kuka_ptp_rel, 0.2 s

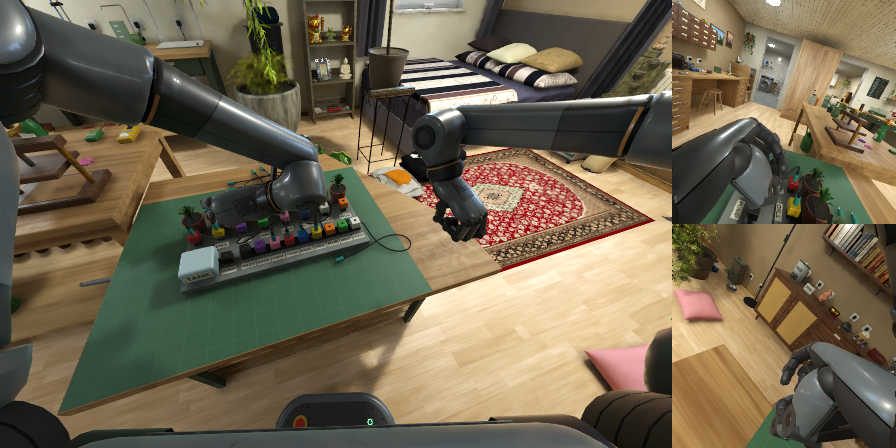R joints 102 71 -108 93 -68 109 3, 449 -271 143, -1 -1 -100, -85 -53 2, 10, tips 17 27 108, 25 62 109, 6 44 75, -13 40 67. L joints 123 40 -128 100 -89 109 31, 505 244 192, 57 61 -55, 66 -74 -13, 0, tips 13 -51 100, 24 -42 101, 6 -44 69, -13 -41 61. Torso joints 513. Base. Head -1 47. Camera 129 -2 527, 68 -2 -74, -3 -100 0

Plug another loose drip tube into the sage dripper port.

R: PTP_REL {A1 -3.16, A2 -6.05, A3 0.22, A4 -6.74, A5 3.71, A6 -2.39, A7 5.74}
R: GRIP(0.0)
R: SET_thumb({thumb_x 1.1, thumb_y 6.6, thumb_z -3.0})
R: SET_index({index_x -1.2, index_y -8.7, index_z -4.5})
R: SET_middle({middle_x 0.0, middle_y -0.1, middle_z -3.7})
R: SET_ring({ring_x 0.0, ring_y -0.1, ring_z -3.7})
L: PTP_REL {A1 0.02, A2 0.03, A3 0.00, A4 0.05, A5 0.00, A6 0.00, A7 0.03}
L: SET_thumb({thumb_x -6.1, thumb_y 27.7, thumb_z 20.3})
L: SET_index({index_x 1.3, index_y -24.1, index_z 21.4})
L: SET_middle({middle_x 0.0, middle_y -0.1, middle_z -1.4})
L: SET_ring({ring_x 0.0, ring_y 0.2, ring_z -1.0})
